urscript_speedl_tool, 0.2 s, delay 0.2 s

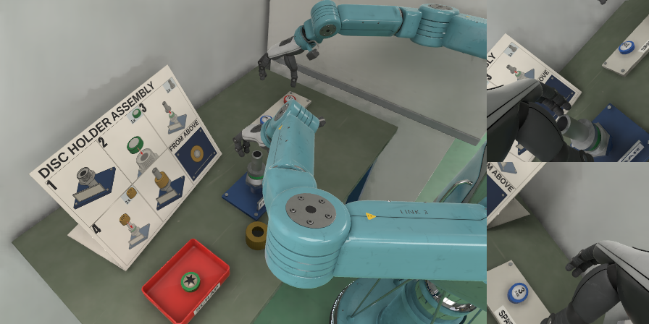R 101 595 859, 0 100 0, -91 0 42, 80, tips 15 0 125, 21 94 125, 4 94 125. L 33 625 564, 0 100 0, 70 0 -71, 73, tips 15 -3 124, 21 -91 125, 4 -91 125. Camera 1607, 0 75 66, 100 0 0

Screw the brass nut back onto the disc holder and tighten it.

speedl(in_tool([0.000, 0.000, 0.000, 0.00, 0.00, 0.00]), a=5) # right
rq_move(43) # right
set_thumb([0.000, 0.000, 0.000]) # right
set_index([0.000, 0.000, 0.000]) # right
set_middle([0.000, 0.000, 0.000]) # right
speedl(in_tool([0.000, 0.000, -0.015, 0.00, 0.00, 0.00]), a=5) # left
rq_move(53) # left
set_thumb([0.000, 0.000, 0.000]) # left
set_index([0.000, 0.000, 0.000]) # left
set_middle([0.000, 0.000, 0.000]) # left
